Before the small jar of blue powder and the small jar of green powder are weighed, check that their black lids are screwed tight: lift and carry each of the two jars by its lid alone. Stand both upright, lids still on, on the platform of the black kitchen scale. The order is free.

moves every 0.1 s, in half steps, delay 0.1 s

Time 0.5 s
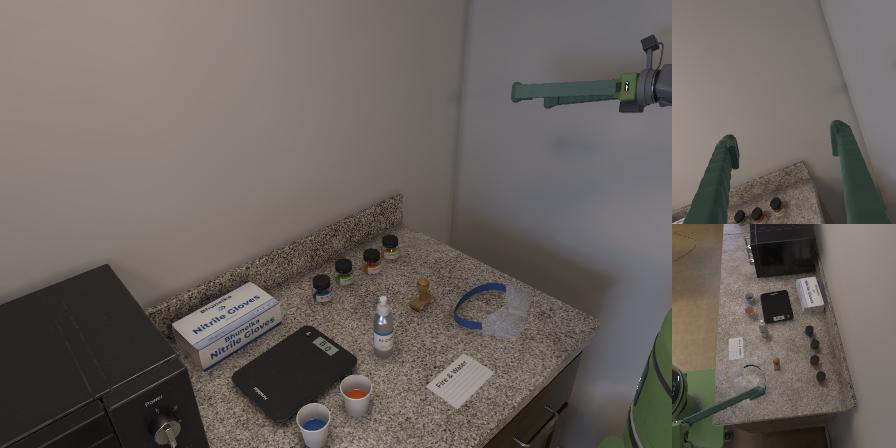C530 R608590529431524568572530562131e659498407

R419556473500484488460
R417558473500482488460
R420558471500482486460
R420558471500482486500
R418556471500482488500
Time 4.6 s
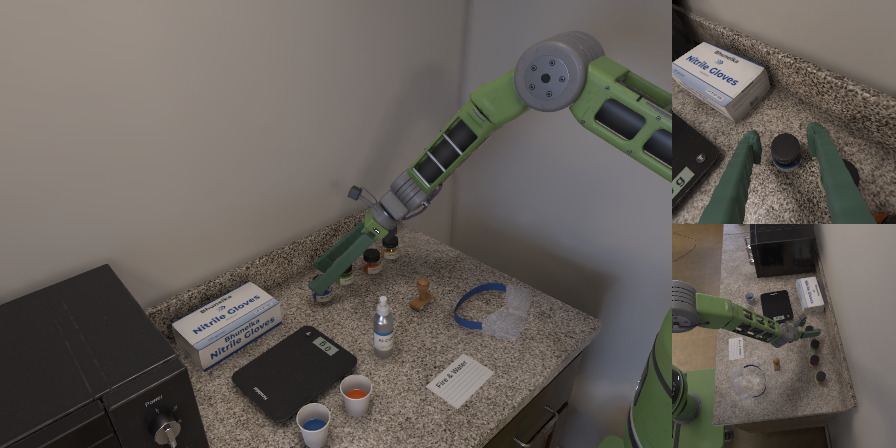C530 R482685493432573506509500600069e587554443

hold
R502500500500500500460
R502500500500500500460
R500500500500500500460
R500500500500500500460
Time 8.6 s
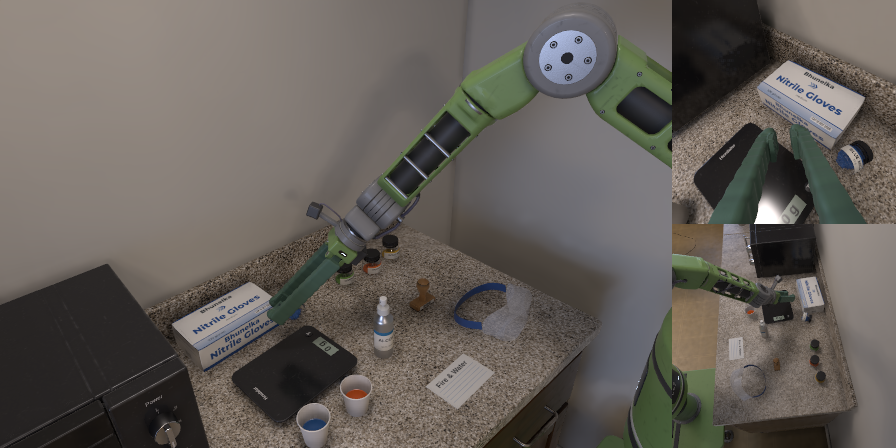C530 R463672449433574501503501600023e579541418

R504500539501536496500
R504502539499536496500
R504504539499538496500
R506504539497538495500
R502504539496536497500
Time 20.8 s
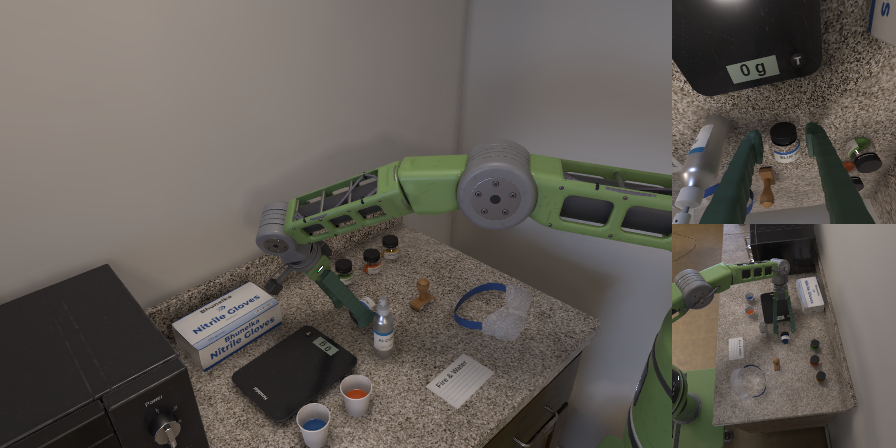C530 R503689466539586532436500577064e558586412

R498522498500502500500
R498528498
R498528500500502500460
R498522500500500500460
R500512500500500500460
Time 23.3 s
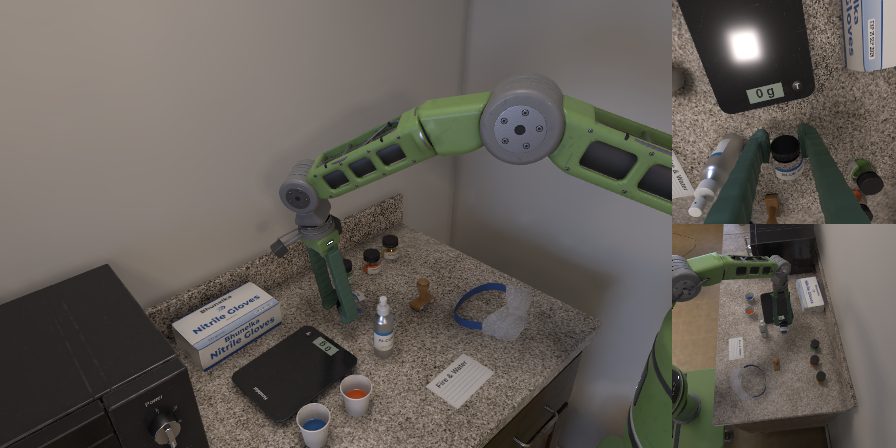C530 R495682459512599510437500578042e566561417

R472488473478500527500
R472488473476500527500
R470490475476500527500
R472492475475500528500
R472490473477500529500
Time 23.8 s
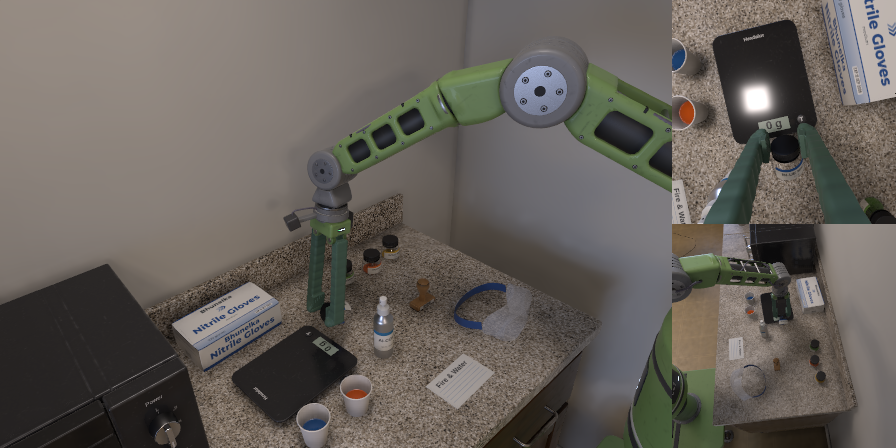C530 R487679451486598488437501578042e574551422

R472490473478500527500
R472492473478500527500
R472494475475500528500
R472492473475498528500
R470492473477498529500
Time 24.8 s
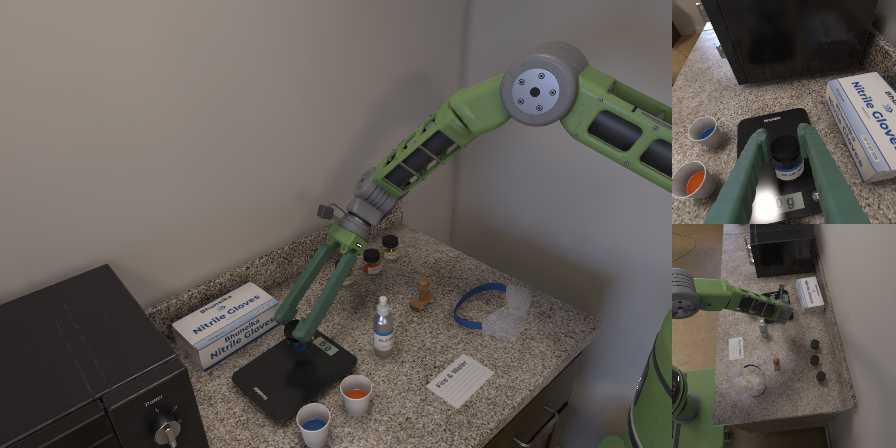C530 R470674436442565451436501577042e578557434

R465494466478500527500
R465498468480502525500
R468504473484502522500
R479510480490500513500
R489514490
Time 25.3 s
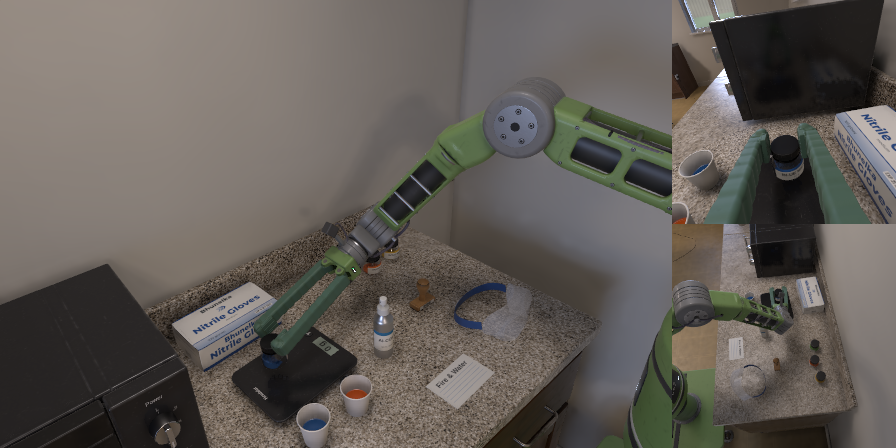C530 R461674427429540441436500577042e574571437

R497512495
R498504498
hold
hold
hold
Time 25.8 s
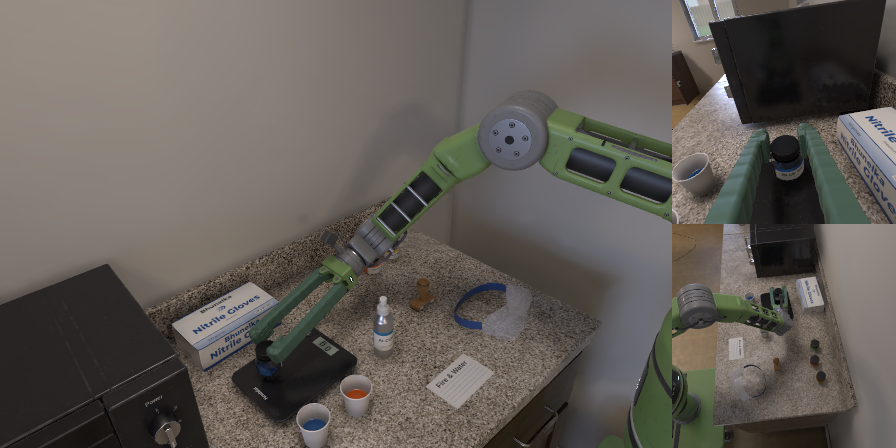C530 R459676426429537441436500577042e573575437

hold
hold
hold
R500508500
R500516500
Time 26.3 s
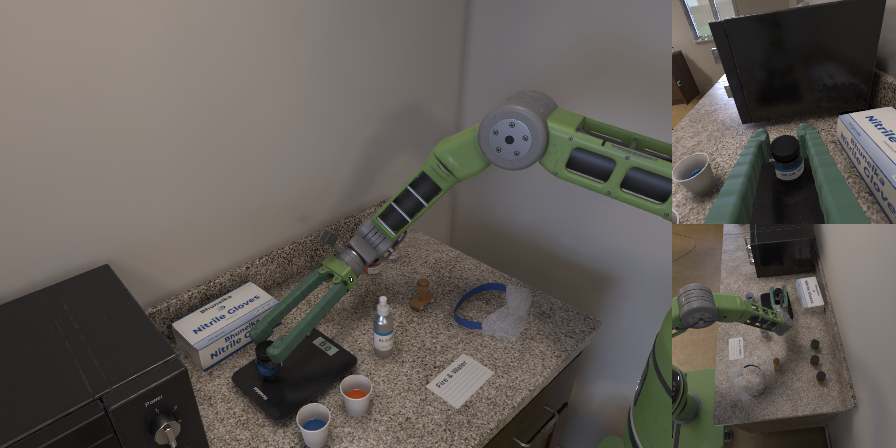C530 R459676426429537441436500577042e573575437

R500520500
R500518500
R500512500
R500508500500500500528
R500504500
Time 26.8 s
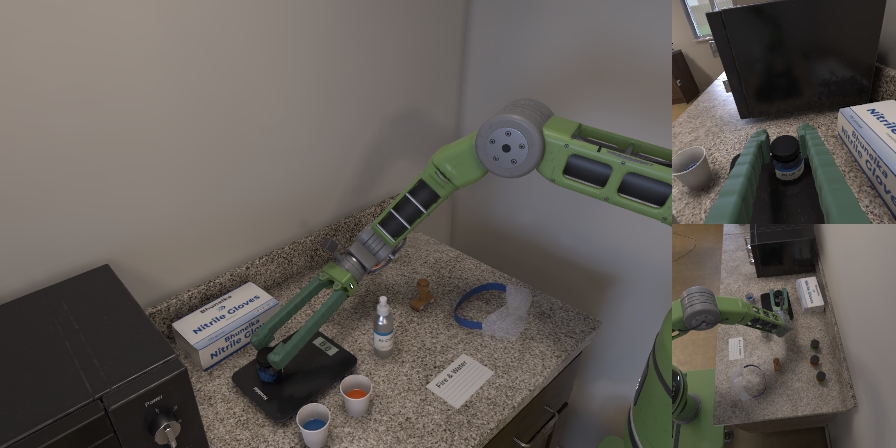C530 R459680426429537441436500577042e572579438

hold
hold
hold
hold
R500500500
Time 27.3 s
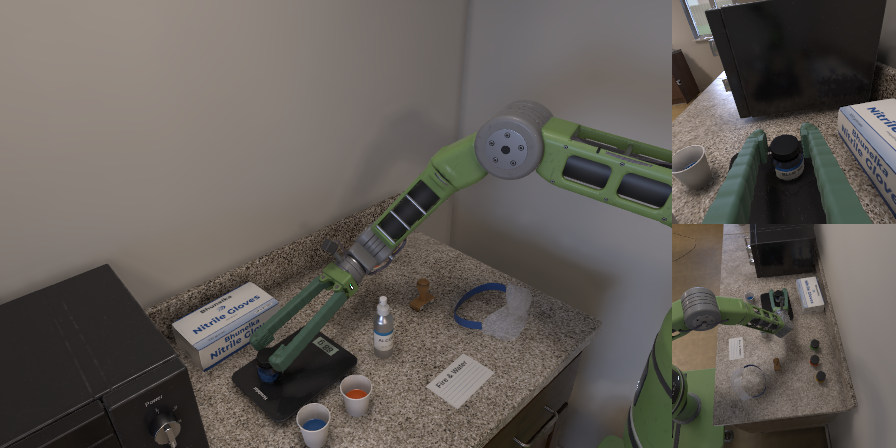C530 R459681426429537440436500577054e572579438

hold
hold
hold
R507490505
R516478515
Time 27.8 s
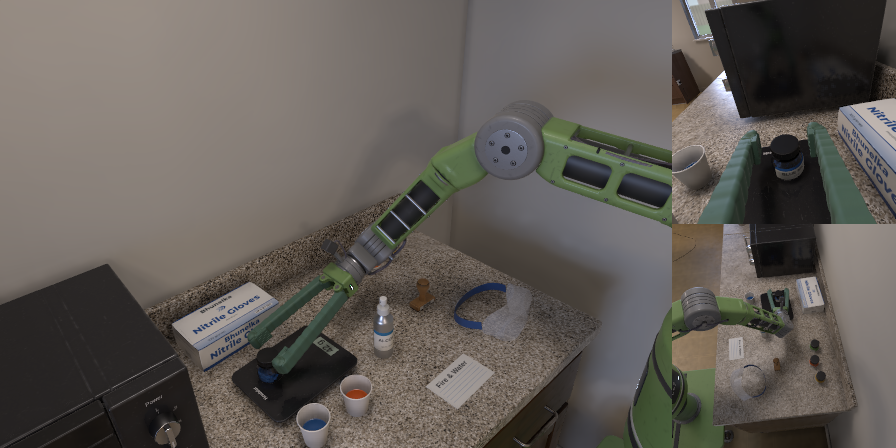C530 R459681426429537440436500577070e572579438

R531466535500504498500
R544460556501508496500
R551464573501516492500
R552476583502524488500
R549484585502528486500
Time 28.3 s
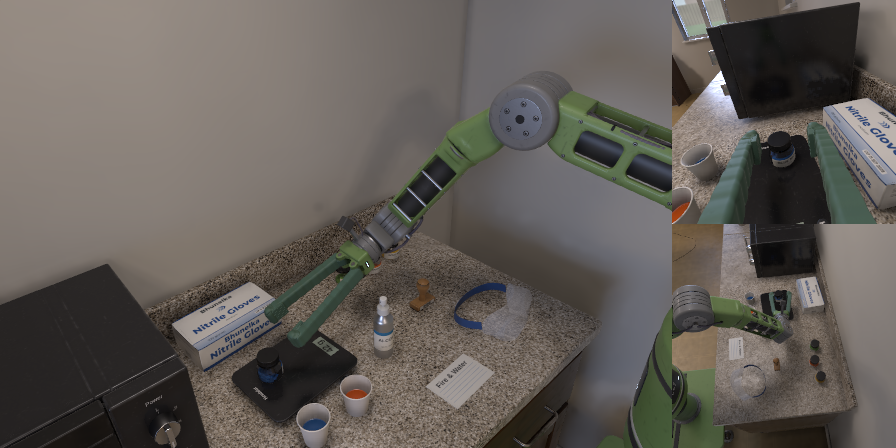C530 R468672438425540447442502582070e579566442

R548490582504530485500
R544496580504530485500
R542498578502530484500
R541500575502532484500
R541500575504532485500
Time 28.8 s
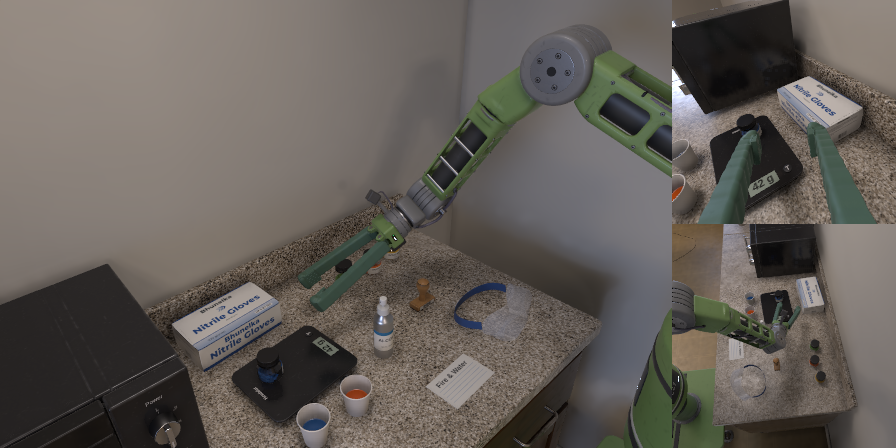C530 R482670461419551470468505595070e590551444

R539500573504532485500
R539500575503532482500
R542502578503532482500
R544500580504532485500
R545502584504532485500
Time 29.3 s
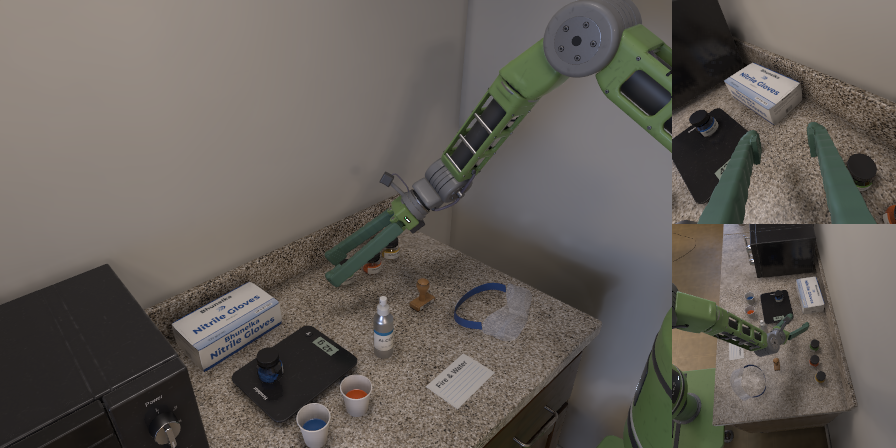C530 R493670482423563496500505600070e597540442

R545506586502532484500
R544508580504528486500
R538510569504522490500
R525512544503514492500
R511514522501508494500
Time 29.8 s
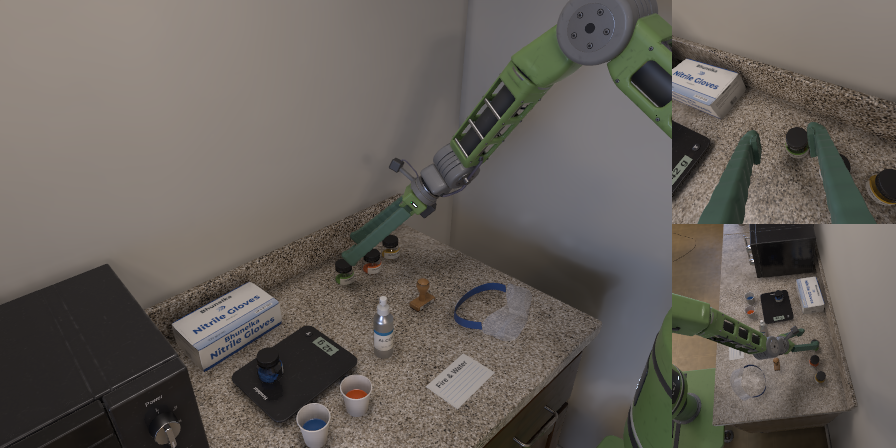C530 R505671504433572517526501596070e601537443

R503508509
hold
hold
hold
hold
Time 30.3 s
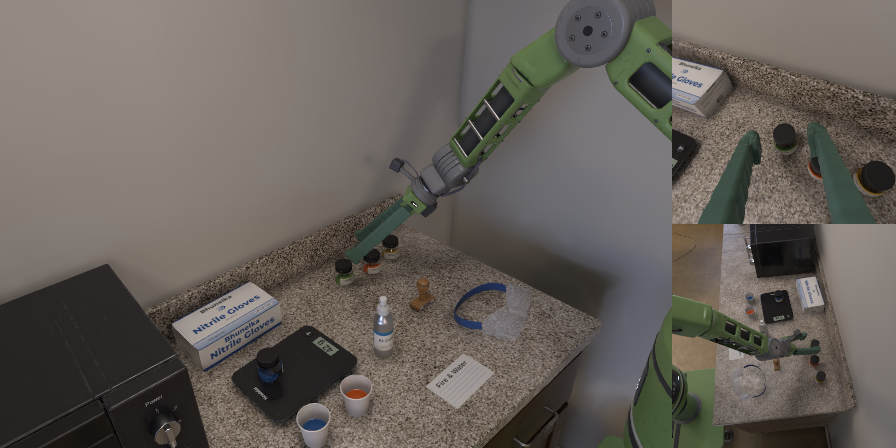C530 R507673507435573520530500596070e601538444

hold
R489508502
R477518506
R464532511
R458542512
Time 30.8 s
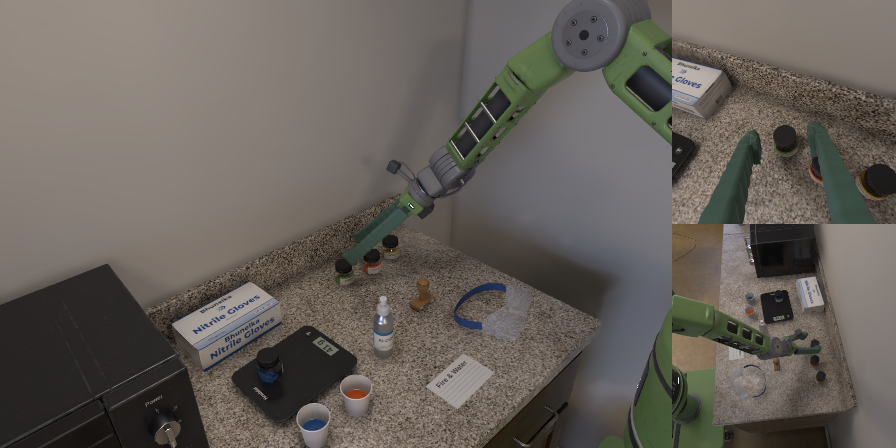C530 R505675508435574520530500596070e599541444

R462542510
R472536508502500502460
R483526505502500502460
R491516505502502500460
hold
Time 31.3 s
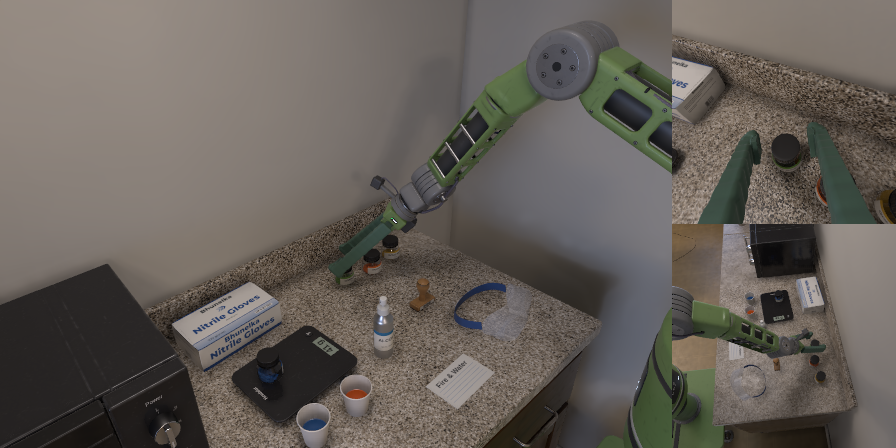C530 R496685510435573520529500596069e593552447

R498500500500500500460
R500498500500500500460
R500500500500500500460
R500500500500500500490
R500500500500500500490
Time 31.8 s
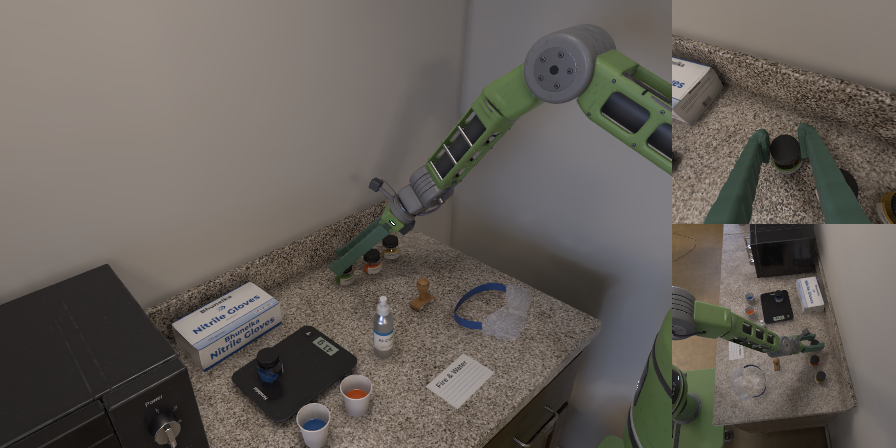C530 R495686510435573520530500595042e592552447

R500500500500500500490
hold
hold
R500486500
R499470496
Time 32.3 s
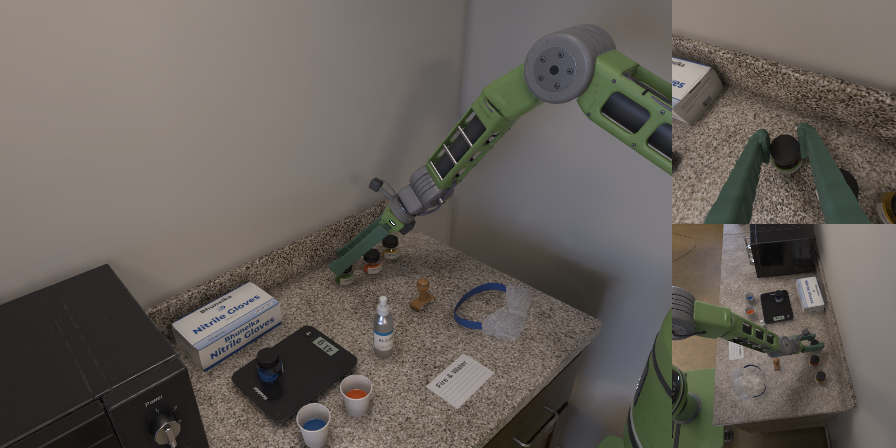C530 R495686510435573521530500595041e592552447

R496456477500498500500
R491452456
R483458430498494500500
R478470409498488500500
R477482401500484500500
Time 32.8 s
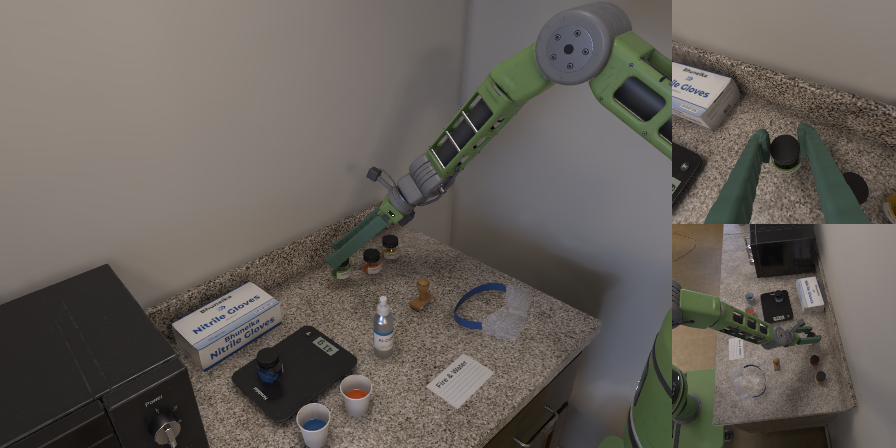C530 R493675501434573519528500596041e593543441

R476488397500482500500
R476494395498480500500
R476498395498480500500
R476500397498480500500
R474500397498480500500
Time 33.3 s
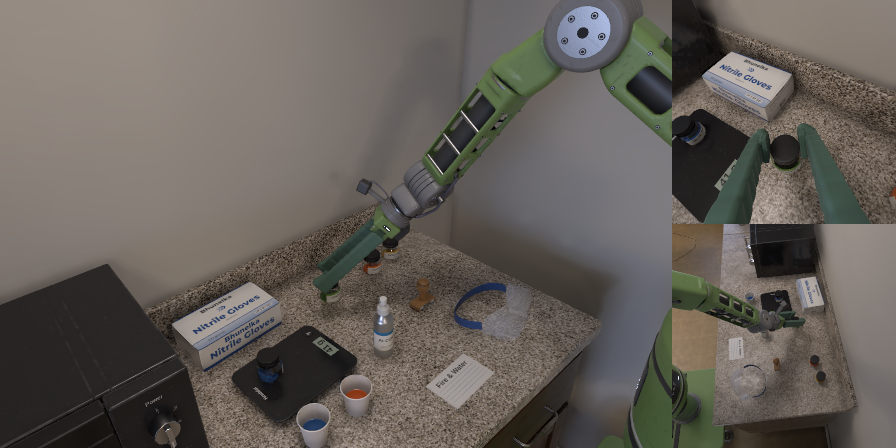C530 R486672473432573508512499599041e590536429

R476500395498480500500
R476500395500480500500
R476504397500482500500
R475506399498484500500
R478510409498488502500
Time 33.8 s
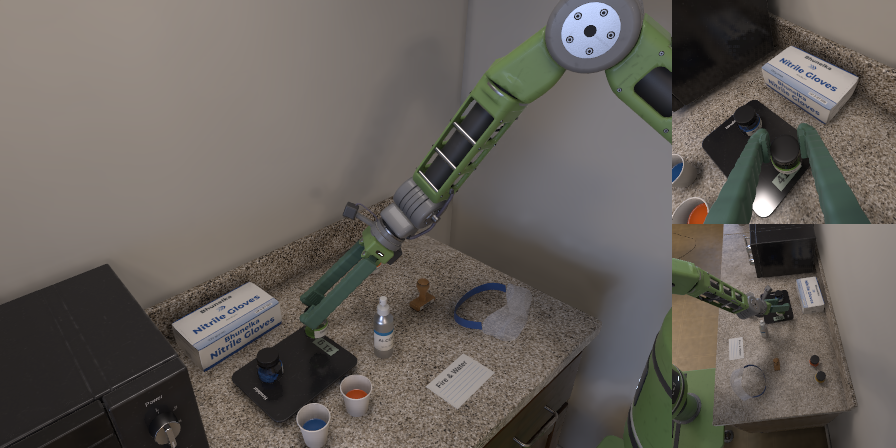C530 R479672444432573497494499600041e585533419

R484514425498490502500
R489518452
R496518477500498500500
R499510492
R500502498
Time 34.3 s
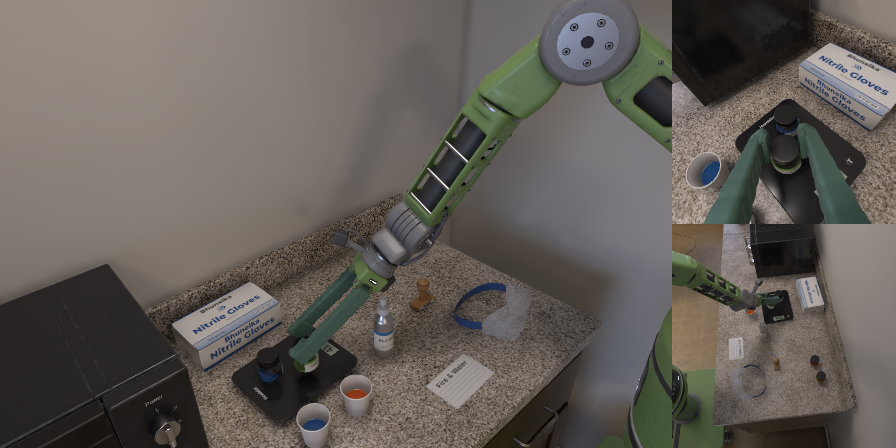C530 R475676426432573491487500599041e580535412

hold
hold
R500508502
R500516500
R500520500
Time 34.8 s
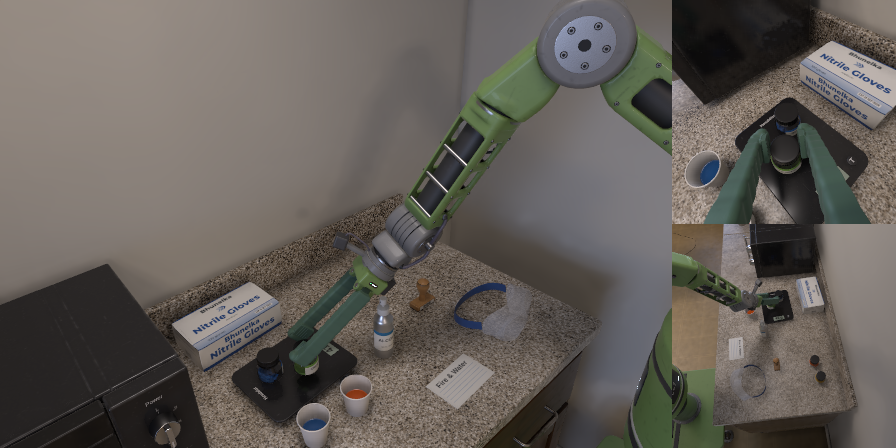C530 R475678426432573491487500599041e580536412

R500520500
R500514500
R500508500
hold
hold
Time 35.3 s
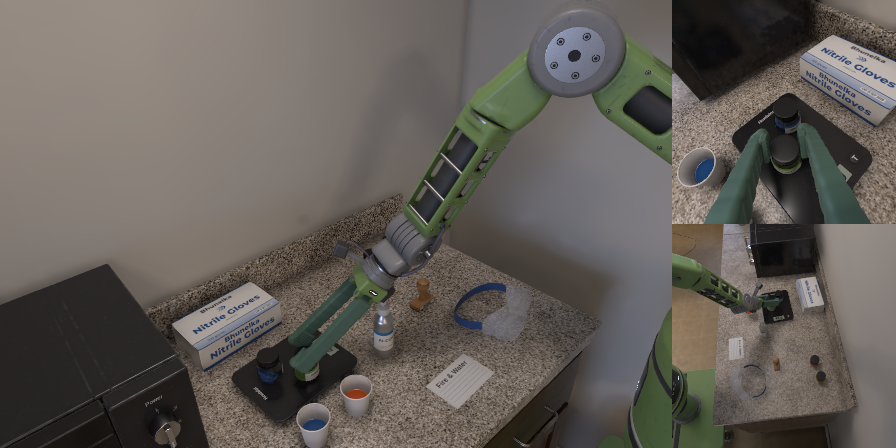C530 R475682426432573491487500599041e578539413

R500502500500500500528
hold
hold
hold
hold
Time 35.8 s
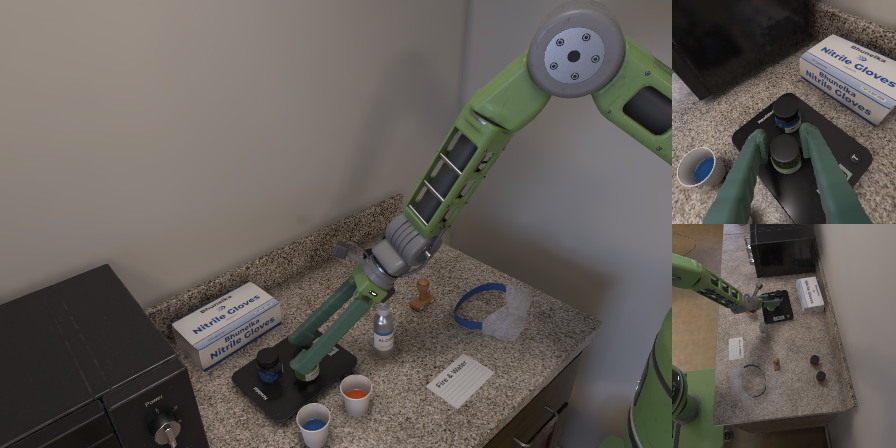C530 R475682426432573491487500599052e578539413

hold
hold
hold
R502498500
R508486501
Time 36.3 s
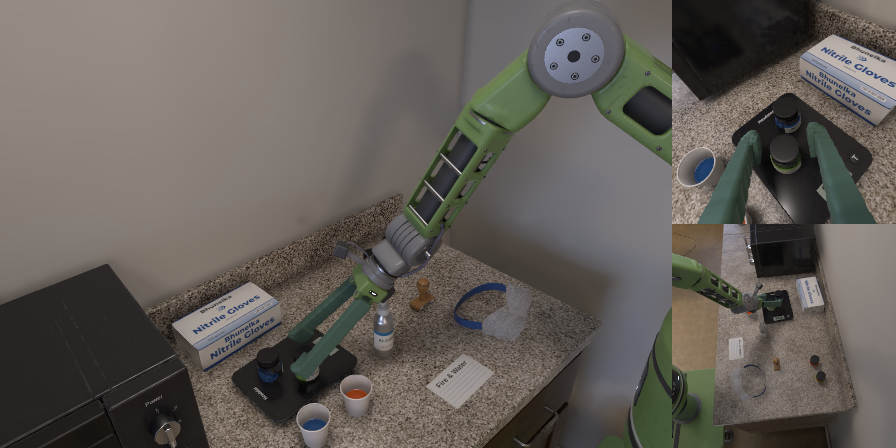C530 R475682426432573491487500599069e578539413

R516472502500500498500
R528450502501500496500
R542430505501500496500
R550424506501500494500
R550432506499500494500
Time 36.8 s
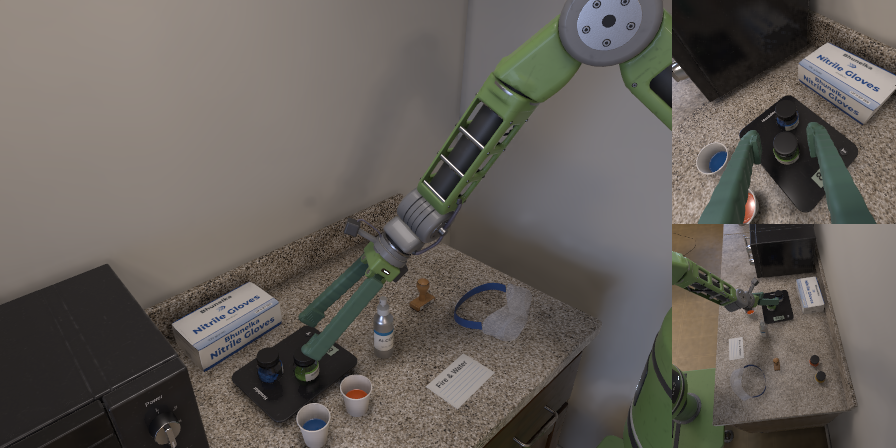C530 R483669427434575492487500599069e585529412

R538452506
R524474504
R510488502500500498500
hold
hold
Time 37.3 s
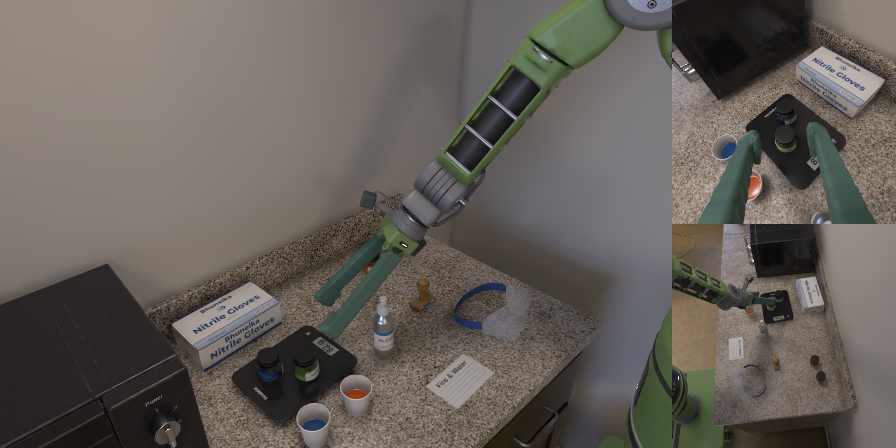C530 R490659428436576492488500599069e596519409

R500502500
hold
hold
hold
hold
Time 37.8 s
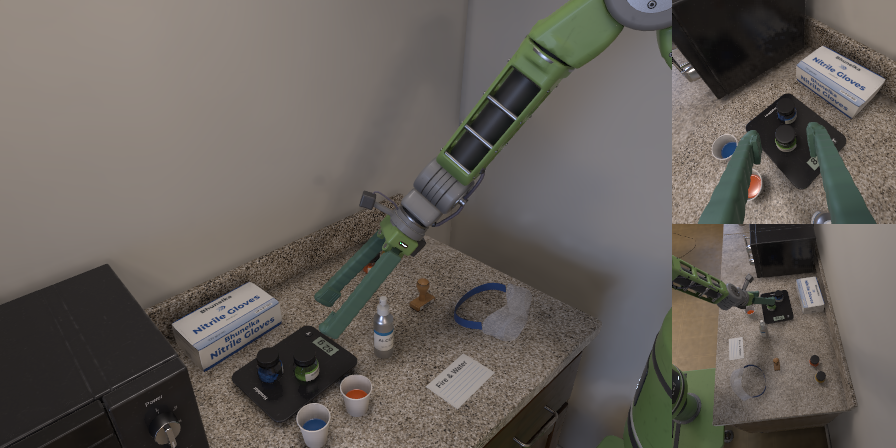C530 R490659428436576492488500599069e596519409

hold
hold
hold
hold
hold
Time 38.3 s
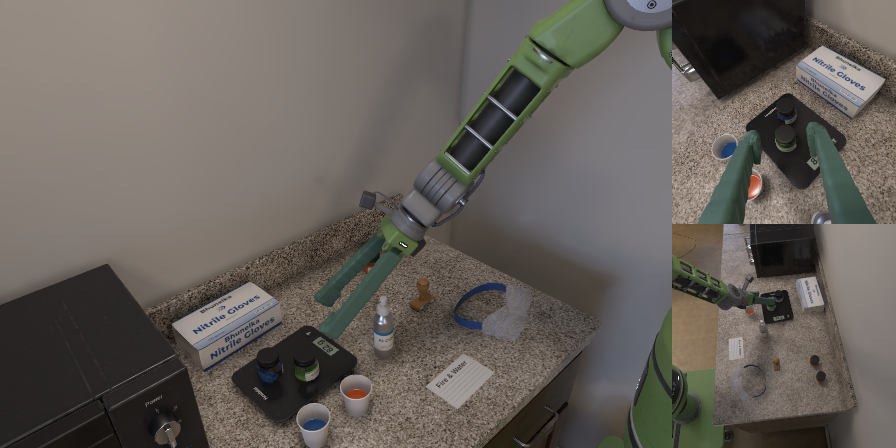C530 R490659428436576492488500599069e596519409

done
